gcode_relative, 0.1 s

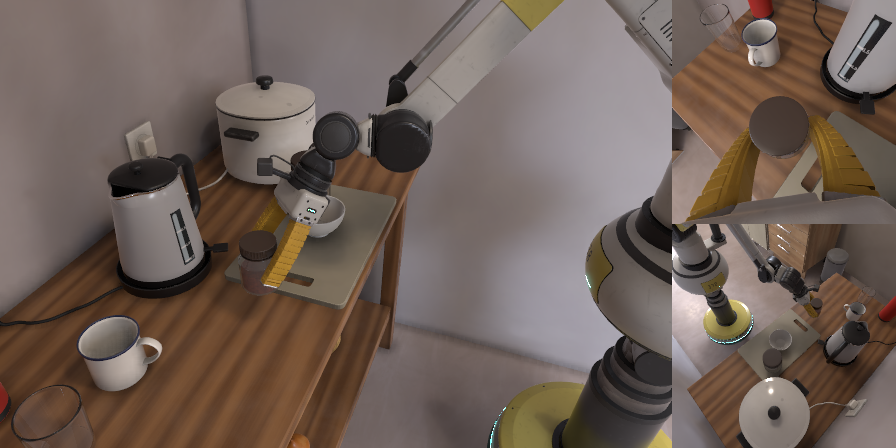R 712 286 101, 38 42 -83, 73 -68 -1, 68. Camera 371 845 644, 28 -77 -57, -94 -34 1

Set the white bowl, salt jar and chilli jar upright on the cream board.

G91 G1 X8.5 Y-21.7 Z-0.8 A0.2 B0.1 C-0.4 S58.2
